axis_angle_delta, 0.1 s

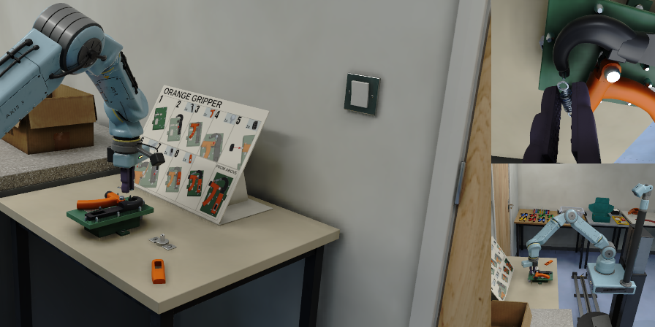R 612 160 85, 0 -1 -100, -90 -44 0, 11. Base. Camera -157 -942 544, 70 66 -28, 70 -71 6

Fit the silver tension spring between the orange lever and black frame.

position: 0.0 0.5 -0.5; rotation: 0.22 0.09 0.97 2.1; gripper: 0.8
base: 0.0 0.0 0.0
